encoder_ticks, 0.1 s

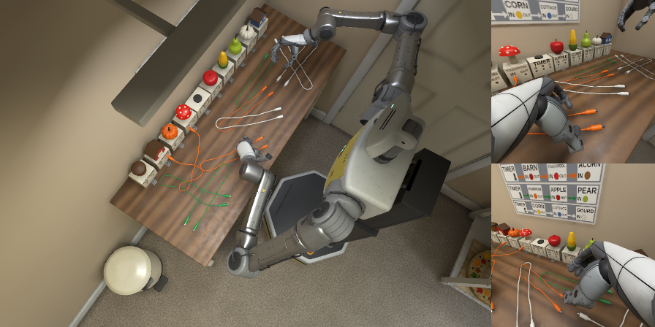R joints 6 83 -13 110 -84 39 -153, 518 -333 203, 0 54 -84, 100 0 0, 40, tips 14 23 134, 25 79 135, 6 79 135, -11 80 131. L joints 26 44 -63 130 24 -52 72, 445 10 52, -21 -49 -84, -92 40 0, 24, tips 15 -23 122, 17 -79 123, 7 -47 80, -11 -43 71. Torso joints 766. Base. Camera 302 523 1513, 9 -28 -96, -87 -49 6
2111,2994,1896,3305,1087,2486,307,40,14,23,134,25,79,135,6,79,135,-11,80,131,2344,2553,1330,3532,2317,1462,2867,24,15,-23,122,17,-79,123,7,-47,80,-11,-43,71,766,0,0,2048

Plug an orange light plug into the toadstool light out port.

2111,2995,1896,3305,1087,2486,308,39,14,23,134,25,79,135,6,79,135,-11,80,131,2380,2571,1289,3513,2388,1526,2794,25,15,-22,122,16,-79,123,7,-47,79,-11,-44,71,766,0,0,2048
